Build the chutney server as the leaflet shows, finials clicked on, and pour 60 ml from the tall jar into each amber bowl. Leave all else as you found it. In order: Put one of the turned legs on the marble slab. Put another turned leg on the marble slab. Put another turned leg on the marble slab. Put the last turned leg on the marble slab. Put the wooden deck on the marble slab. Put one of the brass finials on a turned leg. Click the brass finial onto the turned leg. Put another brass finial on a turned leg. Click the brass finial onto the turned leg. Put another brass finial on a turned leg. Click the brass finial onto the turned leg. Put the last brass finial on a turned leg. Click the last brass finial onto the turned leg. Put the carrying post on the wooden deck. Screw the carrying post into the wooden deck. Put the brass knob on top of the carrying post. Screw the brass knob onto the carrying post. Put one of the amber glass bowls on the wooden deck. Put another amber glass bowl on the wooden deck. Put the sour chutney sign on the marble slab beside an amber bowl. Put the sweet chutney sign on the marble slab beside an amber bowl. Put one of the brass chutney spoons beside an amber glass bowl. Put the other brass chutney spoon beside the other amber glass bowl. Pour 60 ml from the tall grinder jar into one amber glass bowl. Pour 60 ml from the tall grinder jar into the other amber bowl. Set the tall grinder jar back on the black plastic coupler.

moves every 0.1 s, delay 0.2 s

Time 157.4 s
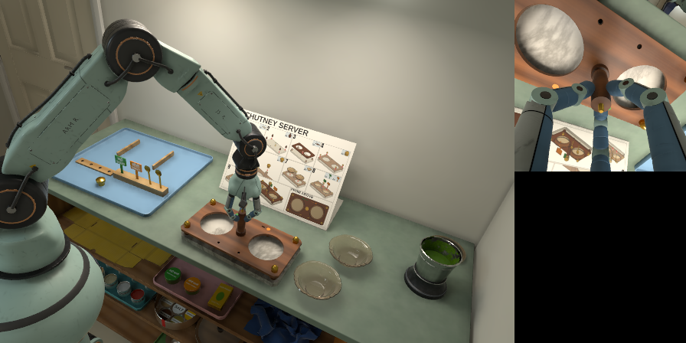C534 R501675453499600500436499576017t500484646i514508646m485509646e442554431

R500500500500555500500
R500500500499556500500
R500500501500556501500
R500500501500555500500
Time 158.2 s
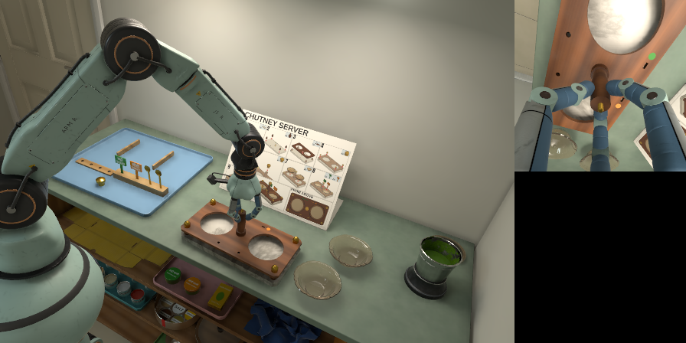C534 R501675453500600501575499566017t500484646i514508646m485509646e441554431

R500500501500555500500
R500500501500556500500
R501500501500555500500
R501500501500555500500
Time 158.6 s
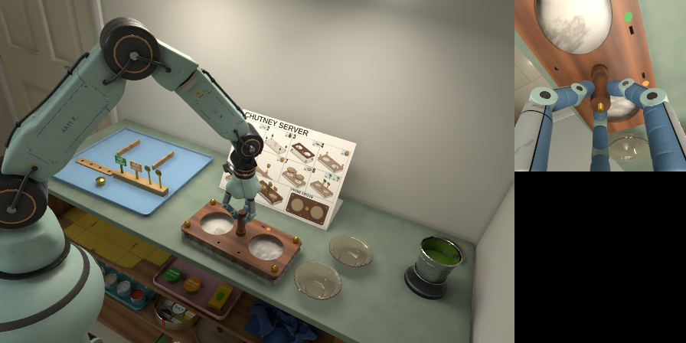C534 R501675453501600500598499479017t500484646i514508646m485509646e441553431

R501500501500556500500
R501500500500556500500
R501500500500556500500
R501500500500555500500
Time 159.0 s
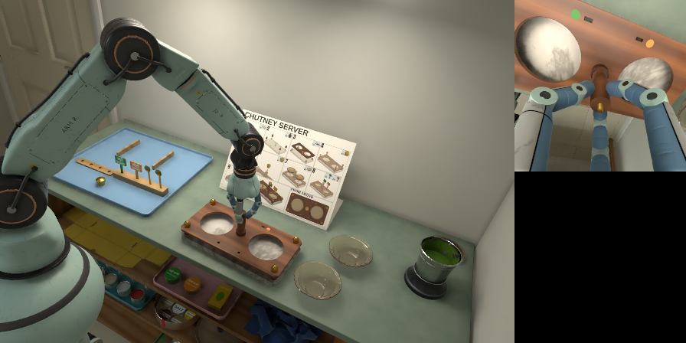C534 R501676453501600500559499419017t500484646i514508646m485509646e441554432

R501500500500556500500
R501500500500556500500
R501500500500555500500
R501500500499555500500
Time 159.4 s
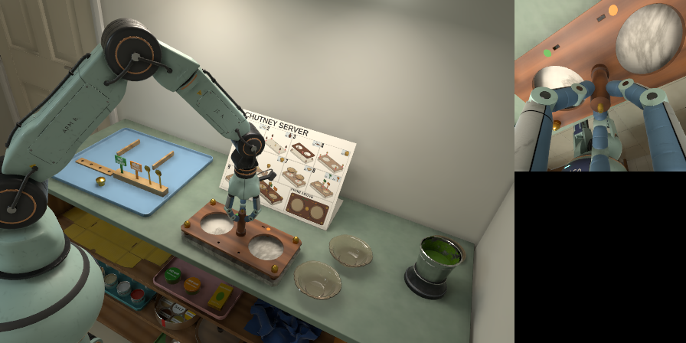C534 R502676453500600499480499402017t500484646i514509646m485509646e442554432

R501500500499550500500
R501500500500541499500
R500500500500524499500
R500500500500508500500
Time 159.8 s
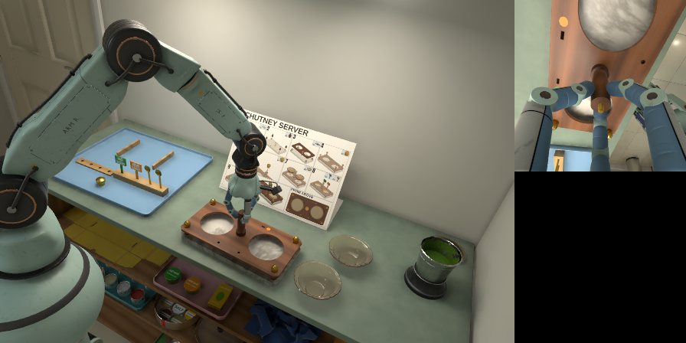C534 R502676453500600499420499440017t500484646i514509646m485509646e442554432

hold
hold
R501500500500498500500t500508496i489494494m511493494
R501500501500495500500t500501500i499500500m501500500
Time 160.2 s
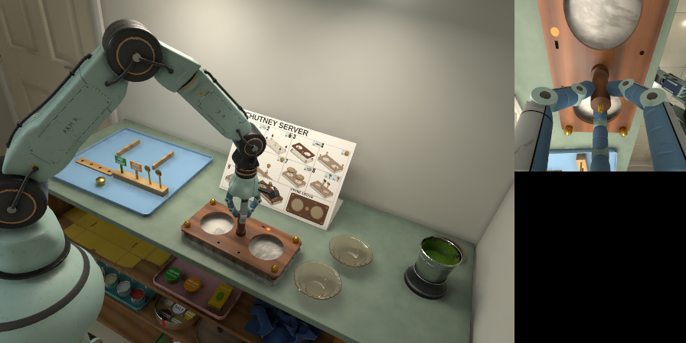C534 R502676453499600499416499446017t500484646i514509646m485509646e442554432

R500500501500484500500t500498500i502501500m498501500
R500501500500471500500t500496500i503501500m497502500
R500501500500459500500t500496500i503501500m497502500
R500500501500451500500i503501500
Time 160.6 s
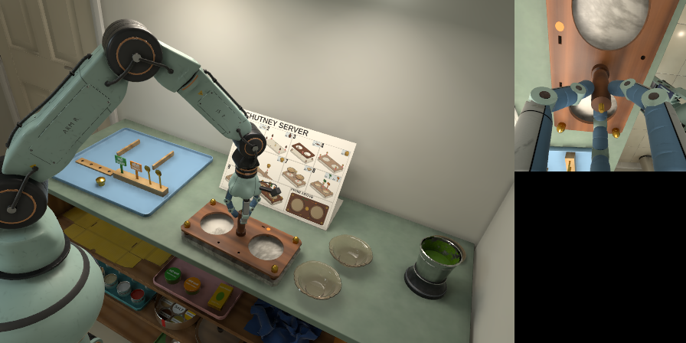C534 R502676453500600499431499427022t500482646i516511647m482510647e442554432

R499499501501446500500i503501500m499501500
R499500500501445500500t500498500
R499500500500446500500
R500500500500446500500t500498500i501500500m499500500
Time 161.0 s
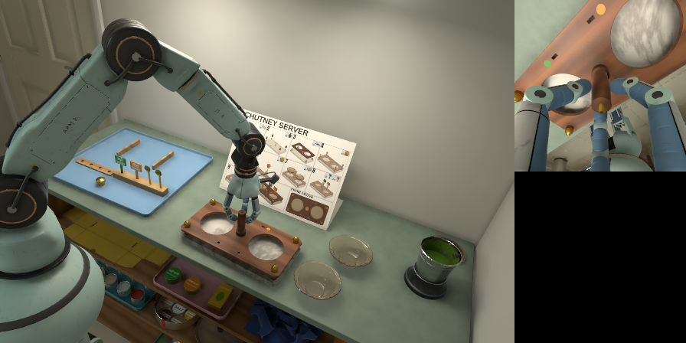C534 R502676454501600499502499400028t500479646i519511647m480512647e441554432

R500500500500445500500
R499500499501445500500i501500500
R499500499501446500500
R500500500500446500500
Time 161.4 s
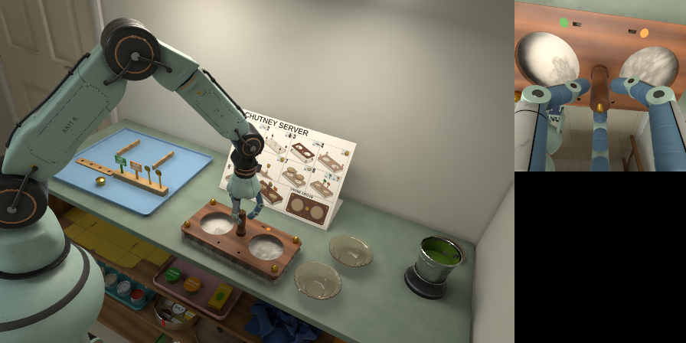C534 R501676453501600501580499440030t500477646i520512647m480512647e441554431

R500500500500445500500
R500500500500445500500
R500500499500446500500
R500500499500445500500
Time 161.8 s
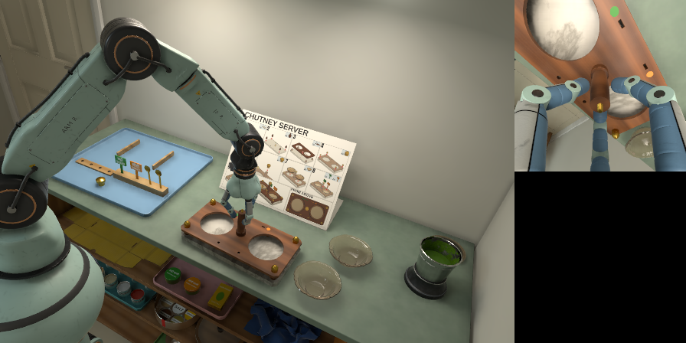C534 R501676453501600501598499517030t500477646i520512647m480512647e441553431

R500500500500446500500
R501500500499446500500
R501500500499446500500
R500500500500446500500
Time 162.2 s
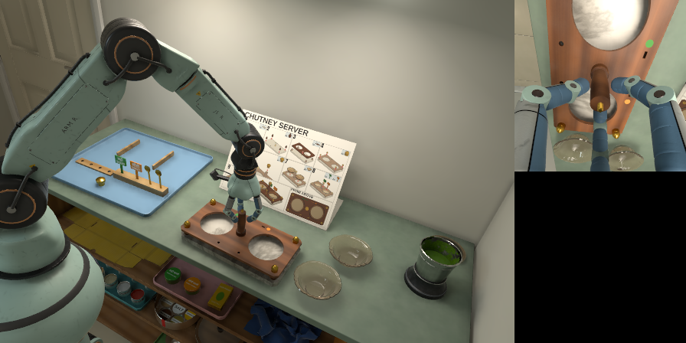C534 R501676453500600500555500583030t500477646i520512647m480512647e441554431

R500500500500446500500
R500499500500446500500
R500500500500446500500
R500500500500446500500
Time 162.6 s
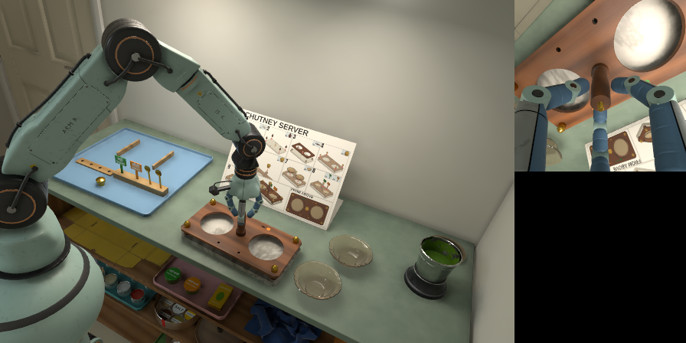C534 R501675453500600500478500597030t500477646i520512647m480512647e442554431

R500500500500446500500
R500500500500445500500
R500500500500445500500
R500500500500447500500
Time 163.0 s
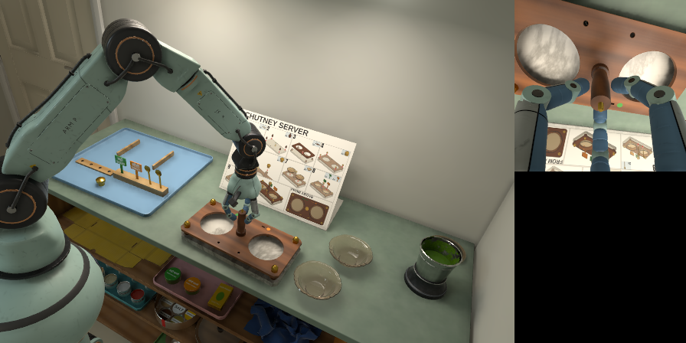C534 R501676453499600500414500551030t500477646i520512647m480512647e442554431

R500499500501452500500
R500499500501459500500
R500500500500476500500
hold
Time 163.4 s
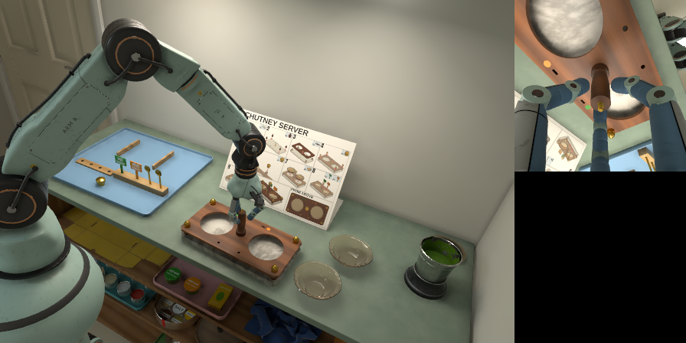C534 R501675453500600500401500488030t500477646i520512647m480512647e442554431

R500500500500499500500
R500500500
hold
Rt500504501i496498500m505497500
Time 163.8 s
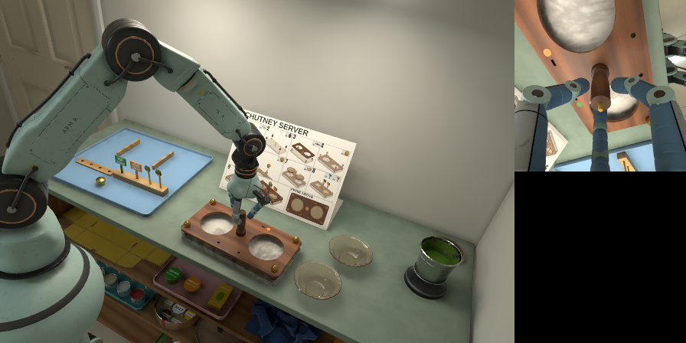C534 R501675453500600500401499485030t500477646i520512647m480512647e442554431

R500500500500501500500
R500500500500502500500t500504500i496498500
R500500500500503500500t500506500i495497500m505497500
R500500500500506500500t500506500m501500500
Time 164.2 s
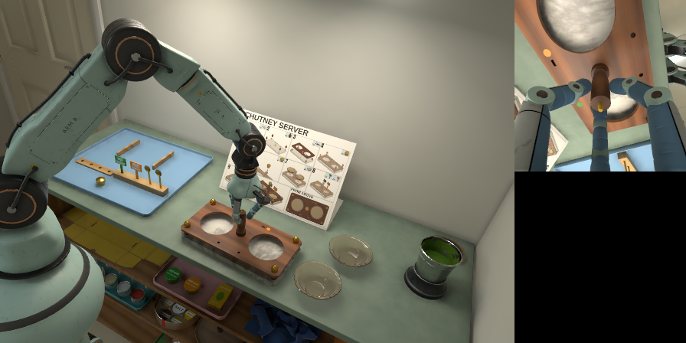C534 R501675453500600500401499486023t500481647i517510647m483509647e442554431

R500500500500514500500t500501499i499499499m502499499
R500500500500524500500t500506496i491495495m510494494
R500500500500537500500t500512493i483491490m517489490
R500500500500548500500i483493491m516490491
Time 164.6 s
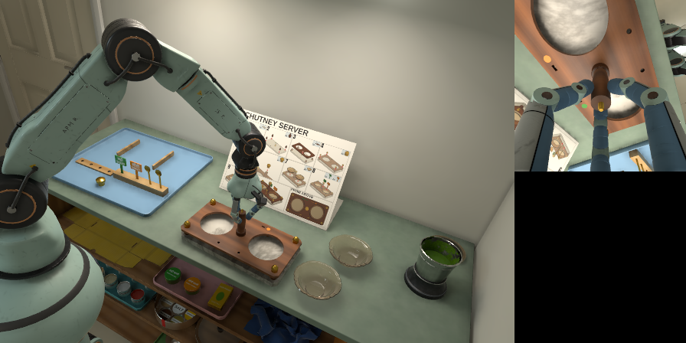C534 R501675453500600500400500507020t500482647i516508647m485509647e442554431

R500500500499553500500t500512494i482493491m516490491
R500500500499555500500t500513493i481492489m518489489
R500499500500555500500t500515492i479491487m520488487
R500499500500554500500i478490487m520487487
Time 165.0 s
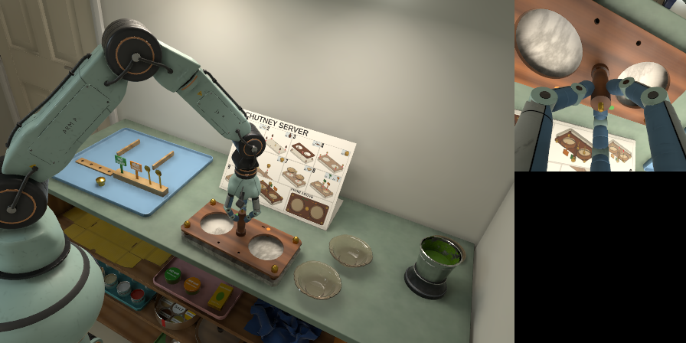C534 R501676453500600500433500574018t500484646i516508646m486509646e442554431

R500499500500555500500
R500499501500556500500t500515492i478491487
R500499501500555500500
R500499500500555500500
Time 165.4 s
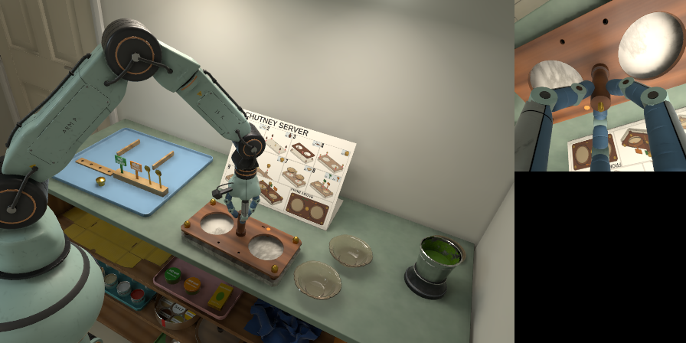C534 R501676453500600500519500598017t500484646i515507646m486508646e442554431

R500499500500554500500
R500499501500555500500
R500499501500555500500
R501499500500554500500
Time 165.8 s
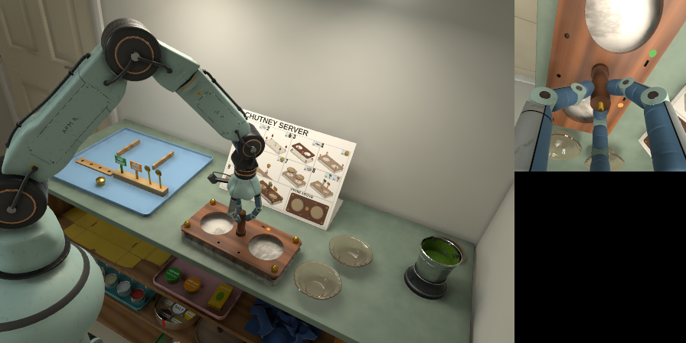C534 R501676453500600500585500553017t500483646i515508646m485508646e441554431

R501499500500554500500
R500499500500556500500
R500499500500555500500
R501499500500555500500
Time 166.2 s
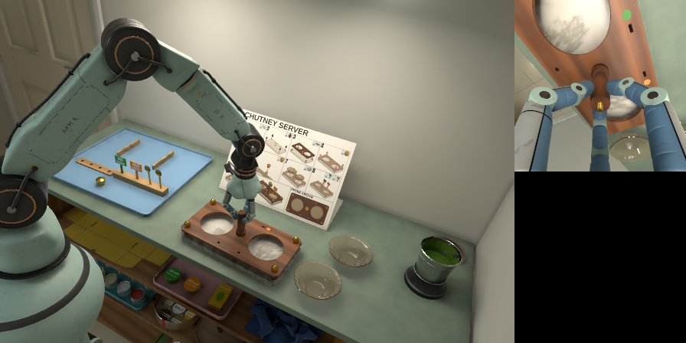C534 R501676453500600500597500475017t500483646i515508646m485508646e441554431

R501499500500555500500
R500499500500555500500
R500499500500554500500
R500499500500555500500
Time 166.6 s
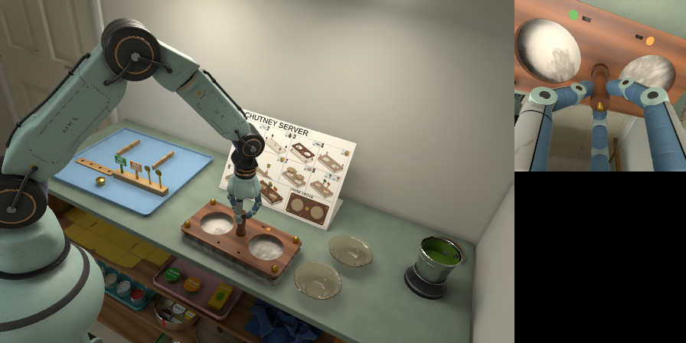C534 R501676453500600500557500418017t500483646i515508646m485508646e441554431

R500499500500555500500
R500499500500555500500i478492487
R500499500500555500500
R500499500500554500500
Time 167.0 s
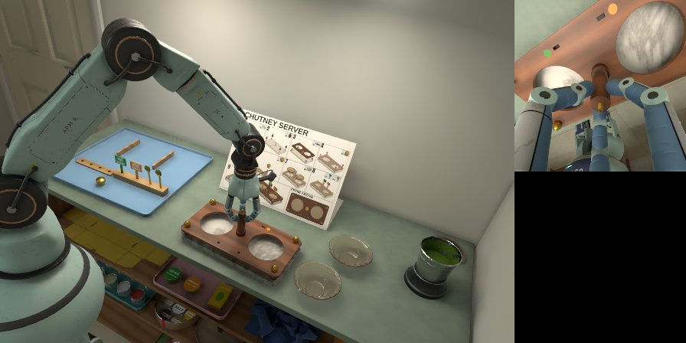C534 R501676453500600500478500402017t500484646i515508646m485508646e441554431

R500499500500548500500
R500499500499540500500
R500499500499524500500
R500499500500509500500
